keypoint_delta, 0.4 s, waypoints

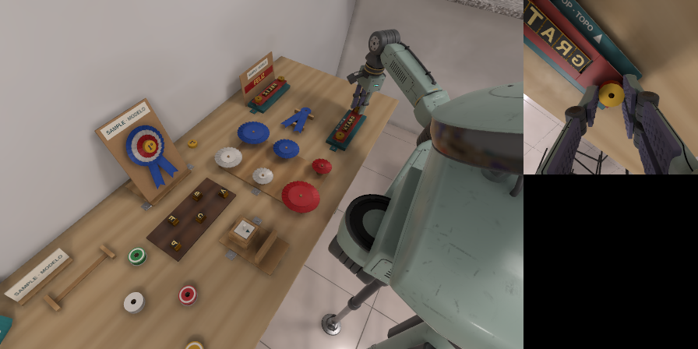R 396 668 874, 0 100 0, -22 0 98, 27. Base. Camera 1586, 3 78 63, 100 -4 0

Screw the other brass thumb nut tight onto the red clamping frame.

R500500500467500516533500485 B500500500
